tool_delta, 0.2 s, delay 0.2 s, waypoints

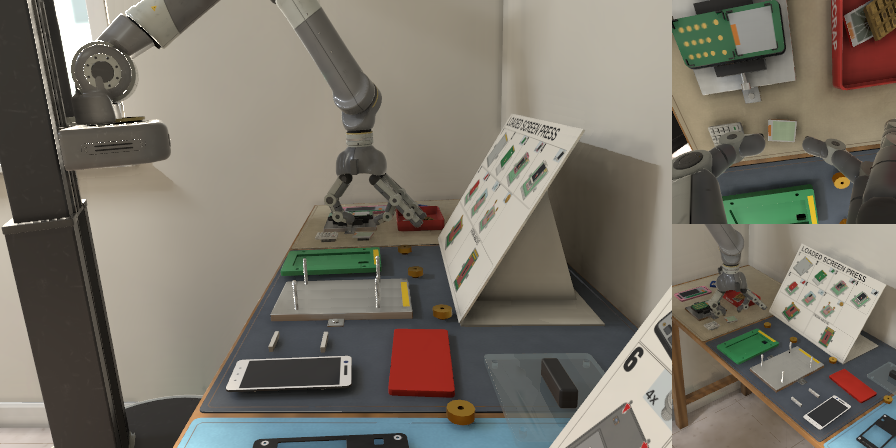R 46 287 1111, 0 100 1, 96 0 -29, 44, tips 0 -35 158, 30 125 157, 0 33 160, -30 125 157. Camera 326, -2 25 97, 100 6 0

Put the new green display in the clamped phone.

R500500501500500500501t500500500i500500500m500500500r500499501
